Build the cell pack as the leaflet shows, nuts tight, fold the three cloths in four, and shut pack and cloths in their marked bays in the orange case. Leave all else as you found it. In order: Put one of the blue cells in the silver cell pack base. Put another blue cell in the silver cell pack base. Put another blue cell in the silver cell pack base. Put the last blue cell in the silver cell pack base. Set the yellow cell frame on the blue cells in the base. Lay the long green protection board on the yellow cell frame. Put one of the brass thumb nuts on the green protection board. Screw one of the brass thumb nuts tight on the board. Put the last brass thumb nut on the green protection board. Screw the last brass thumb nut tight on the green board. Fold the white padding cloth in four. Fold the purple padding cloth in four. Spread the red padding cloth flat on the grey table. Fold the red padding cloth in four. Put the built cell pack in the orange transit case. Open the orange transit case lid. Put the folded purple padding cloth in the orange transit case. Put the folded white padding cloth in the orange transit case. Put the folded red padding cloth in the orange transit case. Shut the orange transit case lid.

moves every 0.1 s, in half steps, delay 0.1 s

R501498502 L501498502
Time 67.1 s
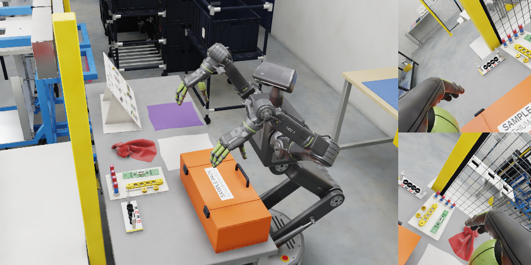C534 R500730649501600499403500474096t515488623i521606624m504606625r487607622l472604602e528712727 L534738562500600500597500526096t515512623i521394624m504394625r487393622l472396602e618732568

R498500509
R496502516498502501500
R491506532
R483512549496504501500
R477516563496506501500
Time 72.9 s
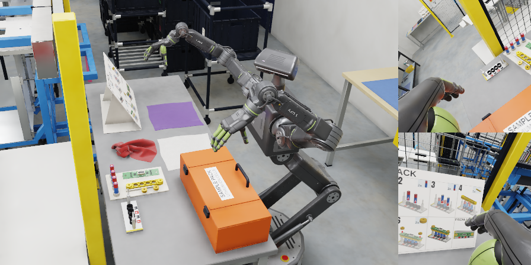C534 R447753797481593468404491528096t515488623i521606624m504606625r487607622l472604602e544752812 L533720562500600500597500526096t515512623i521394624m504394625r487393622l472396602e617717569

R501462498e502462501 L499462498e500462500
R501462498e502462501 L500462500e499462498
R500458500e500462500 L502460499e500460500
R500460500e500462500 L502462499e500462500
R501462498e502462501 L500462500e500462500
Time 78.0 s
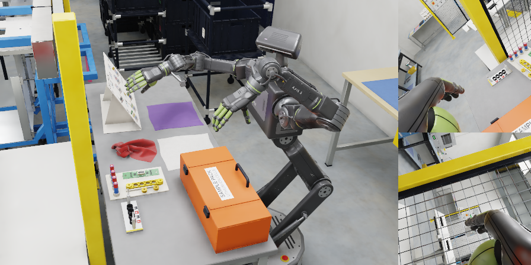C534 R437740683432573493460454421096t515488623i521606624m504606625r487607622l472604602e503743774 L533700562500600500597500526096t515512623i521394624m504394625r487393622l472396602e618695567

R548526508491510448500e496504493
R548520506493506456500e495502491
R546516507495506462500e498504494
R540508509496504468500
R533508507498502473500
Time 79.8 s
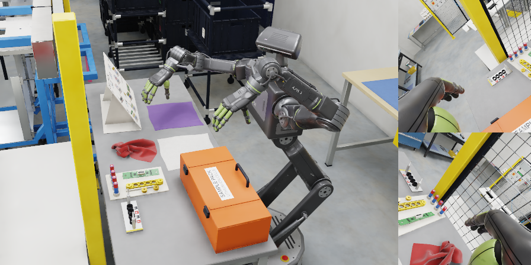C534 R460750686488599488430483431096t515488623i521606624m504606625r487607622l472604602e503743773 L533700562500600500597500526096t515512623i521394624m504394625r487393622l472396602e618695568

hold
B504503500
B514511500
B526521500
R493504490 B535528501
B537529501
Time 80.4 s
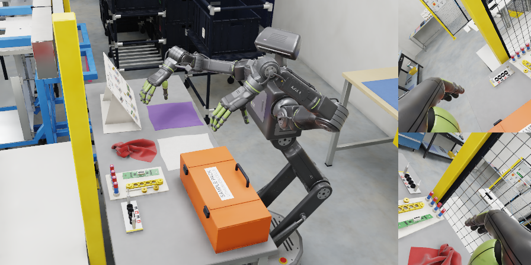C534 R456749682487598487430482431096t515488623i521606624m504606625r487607622l472604602e499743767 L530699558499600499597501526096t515512623i521394624m504394625r487393622l472396602e614695562

B531525501
B520516500
hold
hold
hold
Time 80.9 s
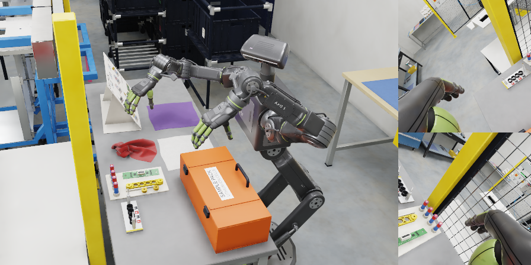C534 R443751664488599489430484431096t515488623i521606624m504606625r487607622l472604602e488743754 L517701540501600501597499526096t515512623i521394624m504394625r487393622l472396602e604695548

hold
hold
hold
hold
hold
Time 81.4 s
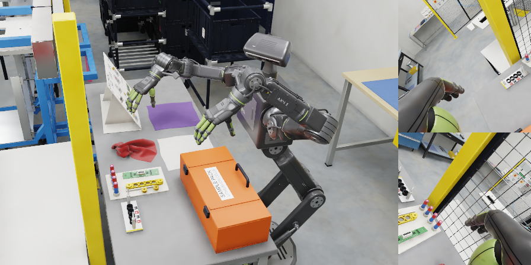C534 R445751666488599488430483431096t515488623i521606624m504606625r487607622l472604602e488743753 L518700542500600501597500526096t515512623i521394624m504394625r487393622l472396602e604695548

hold
R504496507
hold
R499500498 Lr500504501
Li501500500m501500500r500524499l501512505
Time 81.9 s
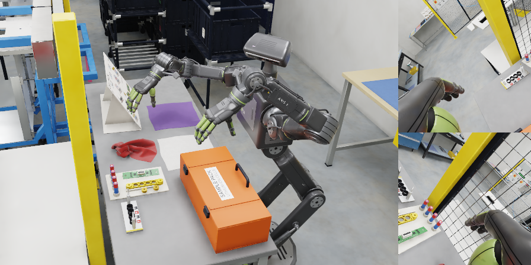C534 R445750667488598488430483431096t515488623i521606624m504606625r487607622l472604602e488743753 L519700542500600500597500526096t515512623i521394624m504394625r487393622l472396602e604695548

Li502500500m502500500r501558481l505543504
Li502500500r502560455l507563480
Lr502538451l505550456
R501498504 Lr501511467l503522458
L501498502r501501489
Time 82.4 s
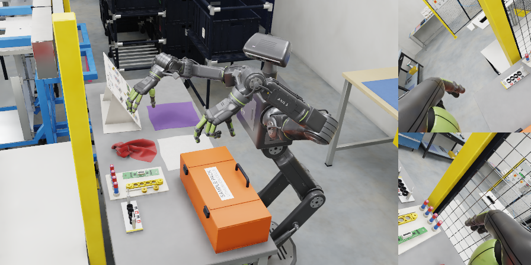C534 R445750666488599488430483431096t515488623i521606624m504606625r487607622l472604602e488743753 L519700542500600500597500526096t515512623i523394624m506394625r489460582l478460585e604695548

hold
Lr501500498l501500498
L504500499500498500500l500500498
L509504489502496501500r500500498l500500498
L514512477505492503500r500500498
